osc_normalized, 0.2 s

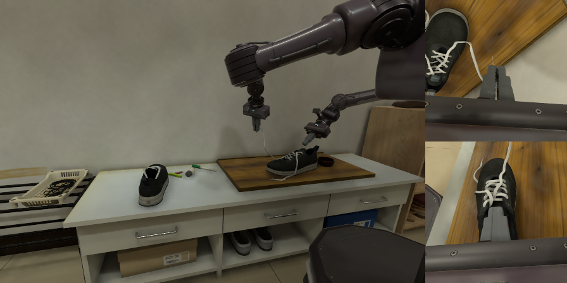R 498 6 556, -15 75 -64, 98 19 0, 0. L 528 264 632, 32 -25 -91, 80 58 12, 2. Base. Camera -331 704 808, 94 -25 -25, -25 -97 2

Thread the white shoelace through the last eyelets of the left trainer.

[0.000, 0.000, 0.000, 0.000, 0.000, 0.000, 0.99, 0.056, -0.140, -0.123, -0.188, 0.156, 0.271, 0.92, 0.000, 0.000, 0.000]
